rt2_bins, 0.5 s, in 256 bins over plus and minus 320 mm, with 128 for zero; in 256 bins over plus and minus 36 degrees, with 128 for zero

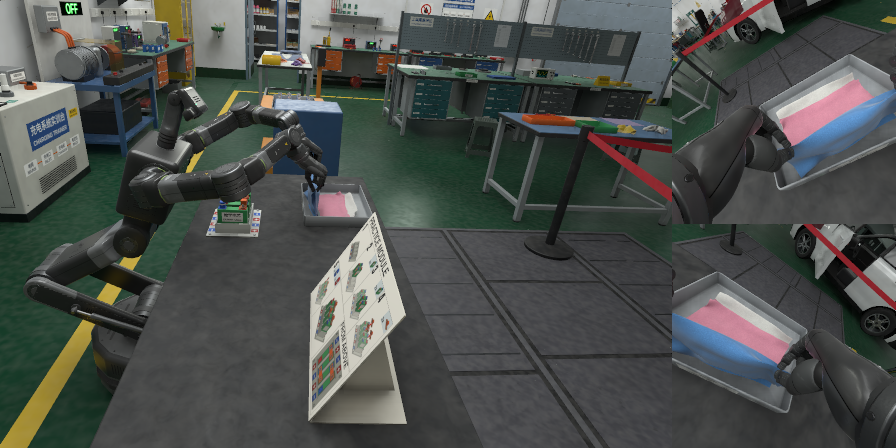R 648 -90 924, 0 12 -99, 100 -1 0, 0, tips 17 41 123, 17 56 125, 7 45 63, -10 44 55, -22 42 50. L 651 111 924, 0 -19 -98, -100 0 0, 0, tips 16 -38 124, 17 -51 123, 7 -45 63, -10 -43 56, -22 -42 51. Base. Camera 516 -1584 1513, 13 89 -44, 99 -11 8

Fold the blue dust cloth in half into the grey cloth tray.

0 128 128 126 128 128 128 255 128 128 128 128 128 128 128 128 128 128 128 128 128 128 128 128 128 127 128 128 128 255 128 128 128 128 128 128 128 128 128 128 128 128 128 128 128 128 128 128
